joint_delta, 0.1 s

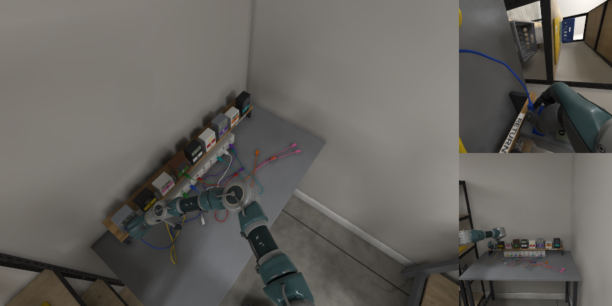R joints 73 63 -103 70 -24 15 50, 658 -407 126, 63 -28 -73, 41 91 0, 0, tips 24 40 122, 15 65 127, 7 45 63, -10 43 56, -22 42 51. Torso joints 812. Base. Camera 225 -186 1119, 7 -55 -83, -99 -13 0

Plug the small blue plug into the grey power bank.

R500500500500500500500503t499499500i499502499m500500500r501500500l500500500 B500500500
